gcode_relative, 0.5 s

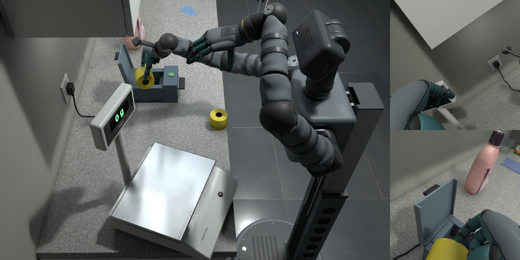R 598 -345 194, 33 10 -94, 25 -97 -2, 32, tips 15 15 124, 14 77 125, 7 46 62, -10 42 56, -22 41 51. L 362 -41 475, 24 -13 -96, -97 4 -25, 96, tips 15 12 123, 21 -106 124, 4 -106 125, -13 -107 122, -28 -104 102. Camera 412 846 1146, 0 -68 -73, -100 1 0

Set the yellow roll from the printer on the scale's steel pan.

T1 G91 G1 X-10.6 Y118.1 Z13.6 A0.6 B-2.0 C18.4 S16.5
T2 G91 G1 X0.0 Y-0.1 Z0.0
